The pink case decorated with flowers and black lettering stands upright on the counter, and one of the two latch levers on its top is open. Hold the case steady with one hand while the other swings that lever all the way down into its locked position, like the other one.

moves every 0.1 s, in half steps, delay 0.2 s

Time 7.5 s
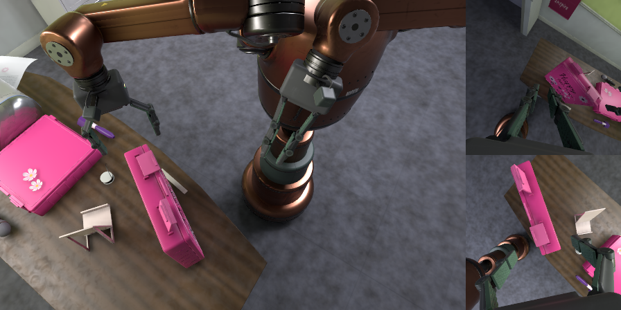C561 R432651346509598482409501458125e515571361 L516629322461582458413482547016e628584375

R474542534494490497500 L374510463467534515500e438548478
R483536522495492499500 L375510462468534517500e437552479
R490528515 L377512461468532517500e433558481
R495518508497498499500 L378518463468532517500e430564483
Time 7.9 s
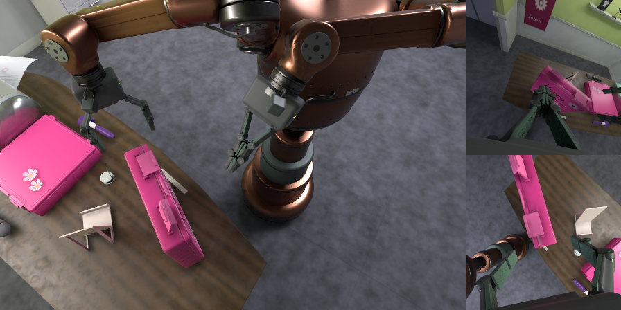C561 R427657352512597479412501453125e507569363 L497631317447572454424485564000e619589372

L378520463468534517500e427570487
L388524464470532516500e429570491
L402528467471528515500
L424526473477522511500
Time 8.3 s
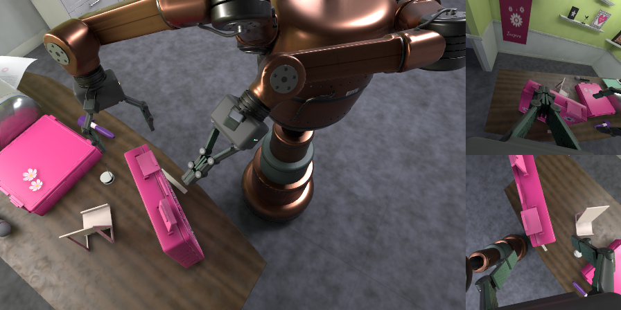C561 R426660353513596477412500452125e503569363 L473634310431557455442493581000e603602369

L447522480482516508500
L469514486490510506500
hold
L496502498
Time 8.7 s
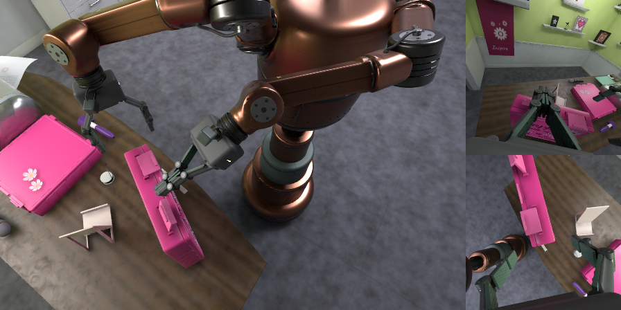C561 R426660353513597477412500452125e503569363 L462638306424549457451499587000e596610369

L500498500498500501500
hold
hold
hold
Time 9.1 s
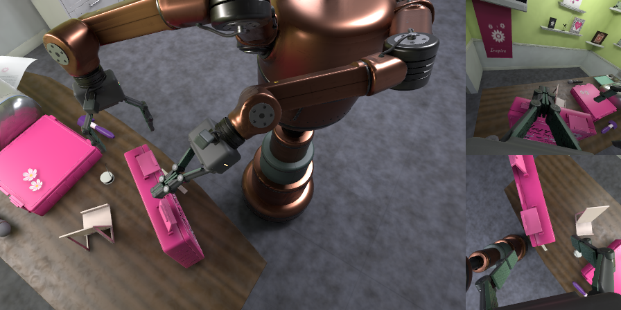C561 R426660353513597477412500452125e503569363 L461639306423547458452500588000e595612369

hold
hold
R504498502 L503498501
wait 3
R502504499 L501502502
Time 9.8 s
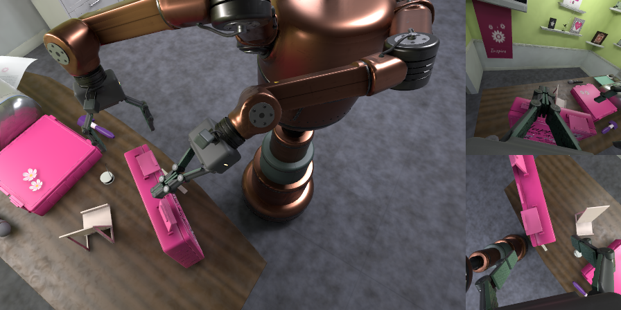C561 R427660353513597477412500452125e504569363 L461639306423547457452500588000e595612369

R503532494 L495514499
R507566489 L486528496
R509590483 L475548489
R509594481500500500460 L469562486
R509578483501500502460e488522484 L469566486
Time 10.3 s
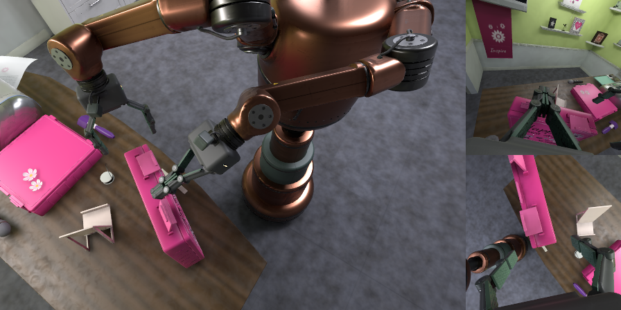C561 R427664352513597477412500452125e503571362 L460641306423547458452500588000e594613369

R509556488501500502460e491514489 L474558487
R508532493498500501460e494508494 L483542491
R506516499498500501460e498504497 L490530494
R503506501498500501460 L494516497
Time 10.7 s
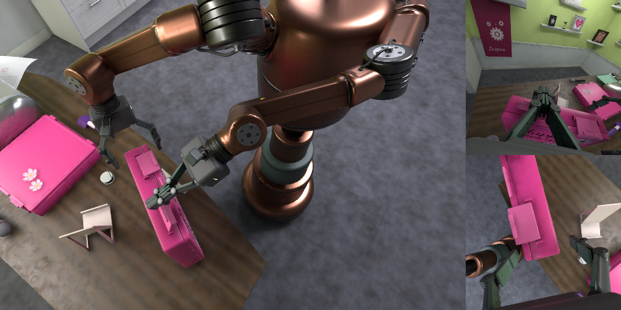C561 R428679349513597478412501452114e500575359 L455652303423547458452500588000e587621371

R503502501500500500467
hold
hold
L503498501
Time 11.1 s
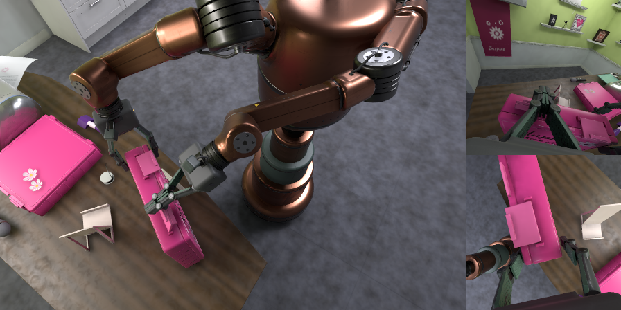C561 R429681348513597477412500452074e500575358 L453656302423547458452500588000e584624372

hold
R500498500500500500493
R500498500500500500504
hold
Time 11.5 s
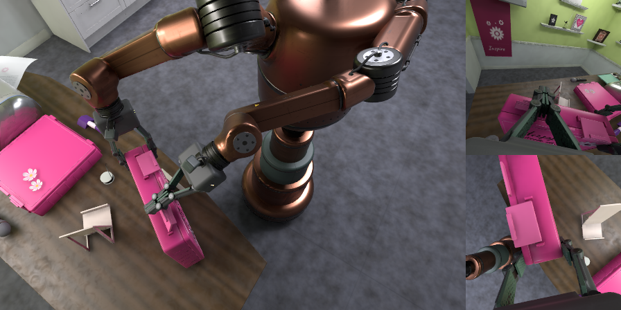C561 R429681348513597477412500452070e500575358 L453656302423547457452500588000e584624372

hold
L510500506
L519502509e531486486
L531506517
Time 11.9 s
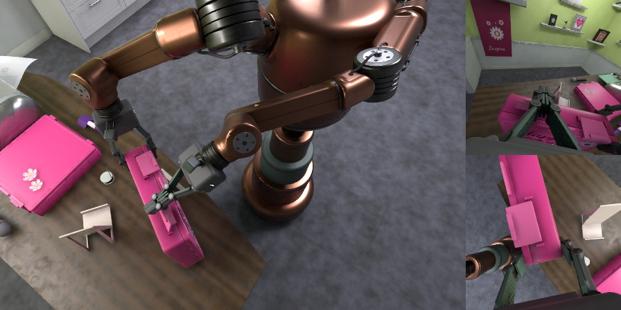C561 R429681348513597477413500452070e500575358 L453656302423547457452500588000e584624372

L538512522
L540518525
L538524522
L531530517
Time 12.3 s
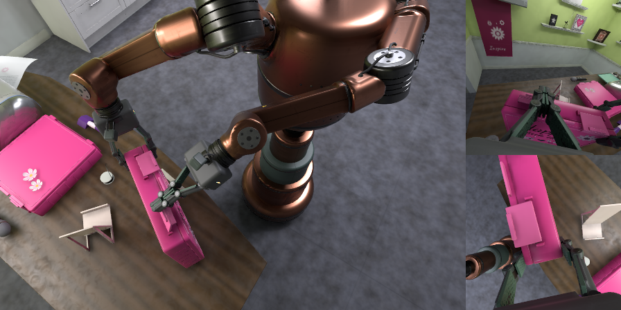C561 R429681348513597477413500451070e500575358 L458657305423547457452500587000e593623367

L522532513
L514532508
L509532507
L505530501
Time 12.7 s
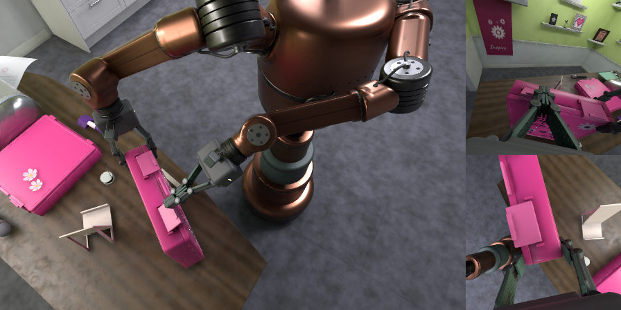C561 R429681348513597477413500451070e500575358 L463662308423547457452500588000e599628364

L504528502
L501534502
L500536500
L499536498
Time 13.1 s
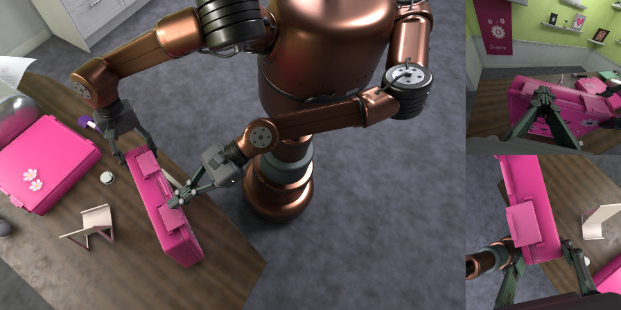C561 R429681349513597477412500452070e500575358 L464665308422546457452500588000e601631363

hold
L497536499
hold
hold
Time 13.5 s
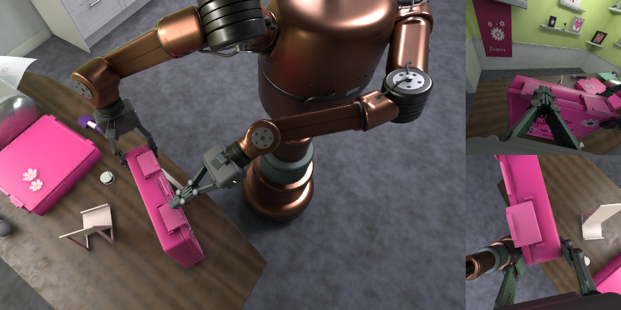C561 R429681349512597477412500452070e500575358 L464665308421544457452500588000e601633362

L500508500e491470505
R497498499500500500540 L503480501
R496496498502500499540 L506458503
R497496499502500499540 L510438506501500497540
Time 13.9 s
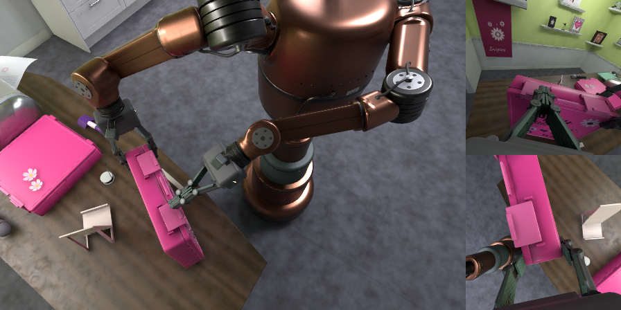C561 R429681349512597477412500452070e500575358 L464665308421544457452500588000e601633363

R502494503500500500540 L518434510500500500540
R505490504500500500540 L523436515500500500540
R501476506 L527440514500500500540
R496460509 L526446517500500500540e532452502
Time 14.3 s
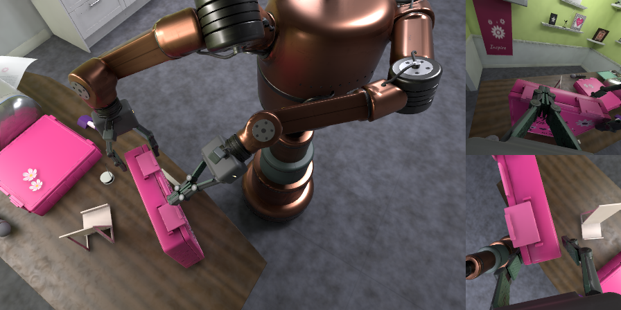C561 R428681348512597477412500452094e500575358 L465657309423547458452500588002e603623363

R490434515 L528454516500500500540e533458501
R491414519 L529458518500500500540
R490398522 L529464518500500500540
R492396521 L525470515500500500540
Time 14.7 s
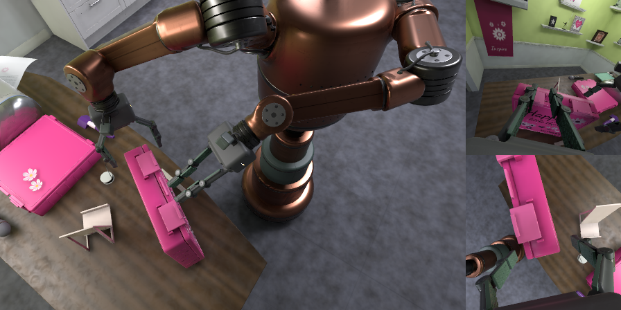C561 R427673350512597477412500452125e502572361 L470647312423547457452500588040e609614363

R492406518 L521480511500502500532
R493420516e507476524 L514486508
R494438513
R496454509
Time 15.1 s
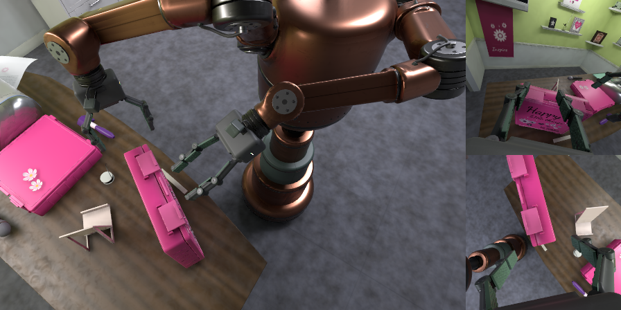C561 R426656354512597477412500452125e505568365 L475642314422547458452500588076e613612363

R499474505
hold
hold
hold
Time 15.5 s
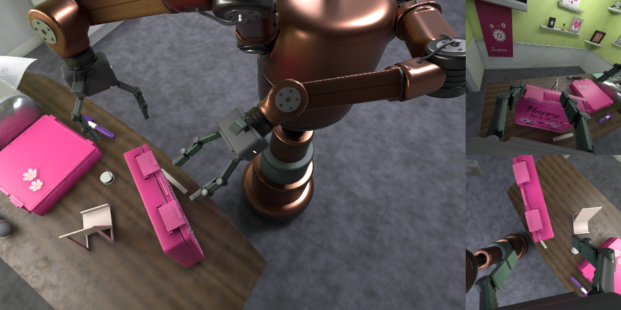C561 R425648355512597477412500452125e505566366 L475641314422547458452500588085e614611363

hold
hold
hold
hold
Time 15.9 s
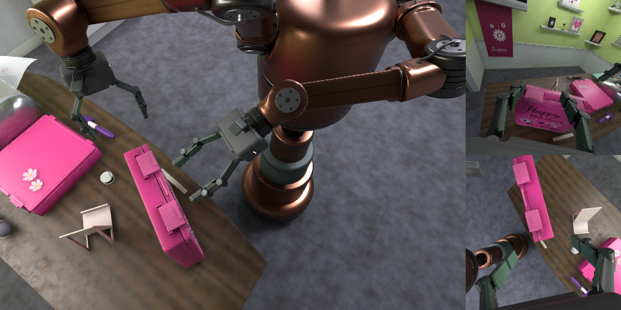C561 R425648355513597477412500452125e505566366 L475642314422547458452500588085e614611363

hold
hold
hold
hold
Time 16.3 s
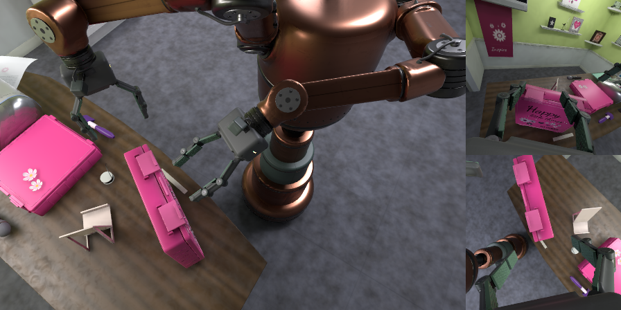C561 R425648355513597477412500452125e505566366 L475642314422547458452500588085e614611363

hold
hold
hold
hold
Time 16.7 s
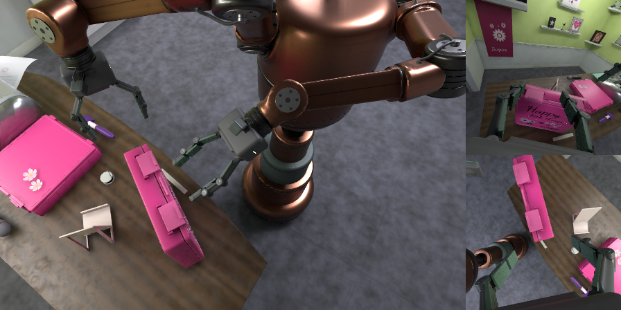C561 R425648355513597477412500452125e505566366 L475642314422547458452500588085e614611363

done
